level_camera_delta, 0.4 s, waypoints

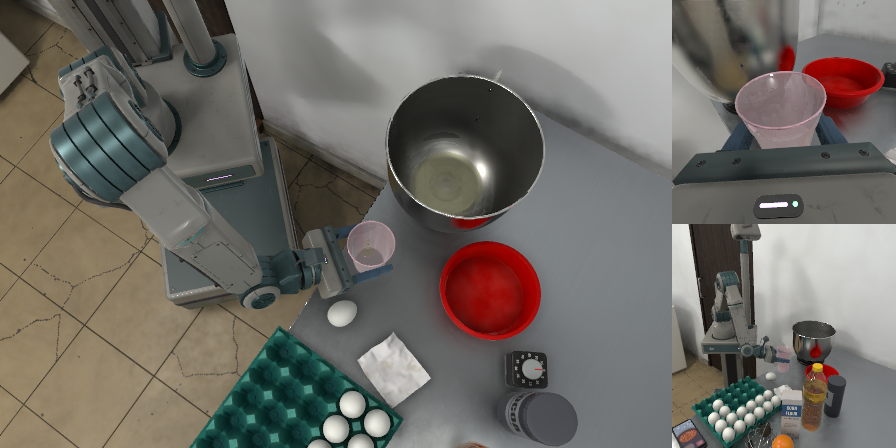R 39 924 237, 89 31 32, 34 0 -94, 71. Camera 1009, -3 96 29, 100 4 0

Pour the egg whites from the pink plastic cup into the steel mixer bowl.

R500501500500500500539
